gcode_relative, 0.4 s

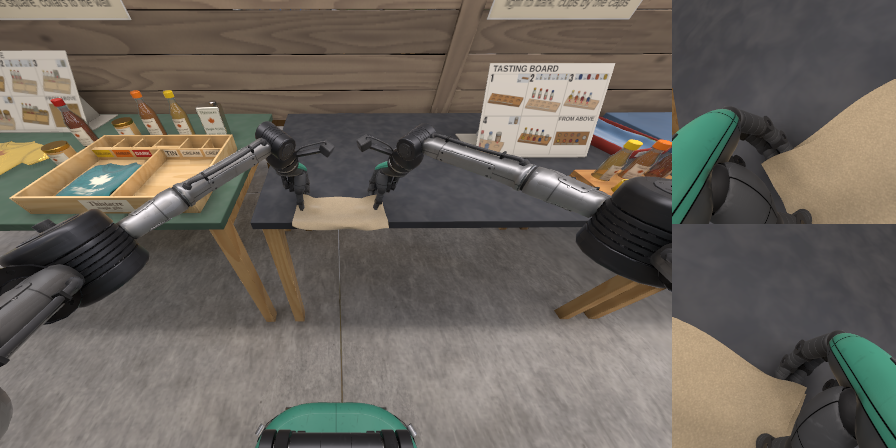R 648 -112 22, -20 18 -96, 98 0 -20, 52, tips 15 14 124, 24 79 126, 6 83 124, -10 40 66, -22 40 59. L 645 96 22, -20 -5 -98, -98 0 20, 50, tips 15 -14 124, 24 -79 126, 6 -79 125, -10 -40 66, -21 -39 60. Base. Head 0 38. Camera 153 0 447, 68 0 -73, 0 -100 0

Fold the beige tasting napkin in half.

T1 G91 G1 X1.2 Y-0.2 Z3.7 A0.0 B0.0 C0.0 S51.9
T1 M100 (middle) 0.8 -3.4 2.2
T2 G91 G1 X1.4 Y0.1 Z4.6 A0.0 B0.0 C0.0 S50.0
